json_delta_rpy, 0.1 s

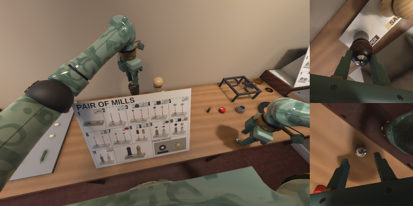R 248 -451 59, 0 0 -100, -76 65 0, 50. L 550 23 206, 0 0 -100, -82 -58 0, 36. Base. Head -9 51. Camera 123 -13 545, 62 -10 -77, -16 -99 0

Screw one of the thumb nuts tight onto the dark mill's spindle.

{"left": {"rotation": {"roll": 0.0, "pitch": 0.1, "yaw": 11.6}}}
